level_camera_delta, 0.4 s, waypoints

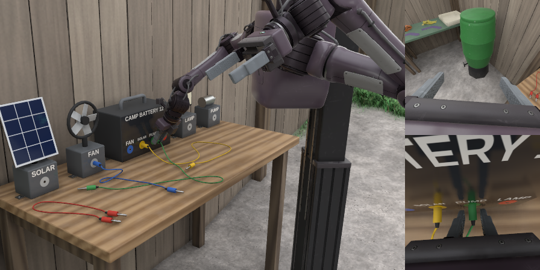R -178 582 1714, -45 84 31, 57 0 82, 30. L 42 139 796, -79 50 -35, -33 14 93, 110. Base. Camera 635, 1 31 95, 100 -2 0

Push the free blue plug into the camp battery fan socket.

R516473465501481501500 L500500500
